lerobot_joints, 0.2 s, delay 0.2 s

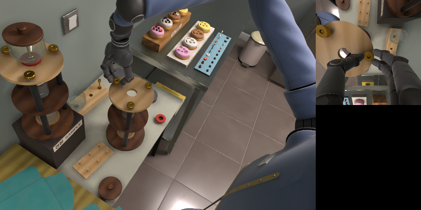R joints 121 16 -112 95 -75 28 160, 772 17 1097, 0 0 -100, 99 13 0, 21, tips 0 -23 178, 15 21 179, -15 20 178. Torso joints 648. Camera 298 517 1816, 29 -56 -77, -75 -64 18
{"j1.pos": 121.2, "j2.pos": 15.7, "j3.pos": -111.8, "j4.pos": 95.1, "j5.pos": -74.8, "j6.pos": 28.5, "j7.pos": 160.2, "grip.pos": 14, "thumb_x.pos": 0.0, "thumb_y.pos": -23.4, "thumb_z.pos": 177.7, "index_x.pos": 15.2, "index_y.pos": 20.9, "index_z.pos": 179.0, "middle_x.pos": -15.2, "middle_y.pos": 20.0, "middle_z.pos": 177.9, "t1.pos": 648.0}

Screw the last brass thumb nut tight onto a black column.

{"j1.pos": 123.4, "j2.pos": 15.0, "j3.pos": -115.1, "j4.pos": 95.7, "j5.pos": -71.2, "j6.pos": 30.1, "j7.pos": 142.3, "grip.pos": 23, "thumb_x.pos": 0.0, "thumb_y.pos": -29.2, "thumb_z.pos": 177.2, "index_x.pos": 15.2, "index_y.pos": 27.2, "index_z.pos": 178.6, "middle_x.pos": -15.2, "middle_y.pos": 26.0, "middle_z.pos": 178.0, "t1.pos": 648.2}
